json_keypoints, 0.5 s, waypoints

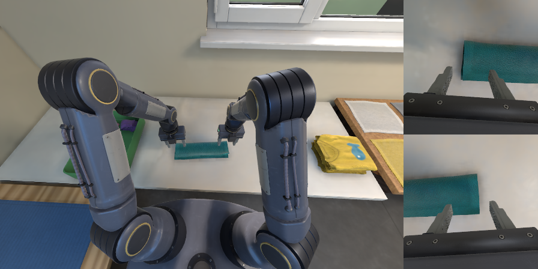R 456 -100 72, -1 6 -100, 10 -99 -6, 66. L 434 148 72, 0 -6 -100, 9 -99 6, 65. Base. Head 3 55. Camera 45 4 727, 57 3 -82, 5 -100 0
{"right": {"points": [457.3, -106.8, 191.9, 451.9, -56.8, 74.6, 460.4, -142.6, 69.5]}, "left": {"points": [433.7, 155.5, 191.5, 438.0, 106.2, 74.2, 430.0, 190.6, 69.2]}, "base": [0.0, 0.0, 0.000], "head": [0.051, 0.960]}

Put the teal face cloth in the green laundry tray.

{"right": {"points": [457.2, -101.8, 140.7, 451.4, -46.3, 26.0, 459.4, -131.7, 16.7]}, "left": {"points": [434.5, 150.1, 140.2, 439.3, 96.2, 25.0, 431.2, 180.3, 16.6]}}
